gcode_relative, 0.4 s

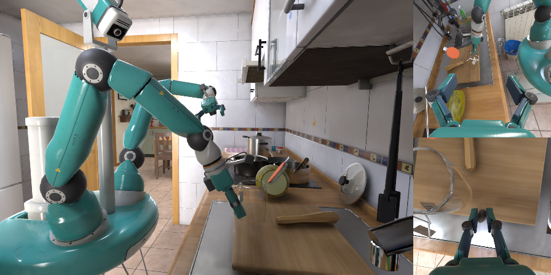R 534 -119 982, 46 11 -88, 17 -99 -3, 17. L 409 217 1235, 13 -83 -54, -94 7 -33, 96. Camera 530 -739 1247, -14 99 -10, 99 14 0

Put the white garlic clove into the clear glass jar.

T1 G91 G1 X-8.8 Y7.6 Z71.2 A0.4 B8.4 C-9.2 S0.9
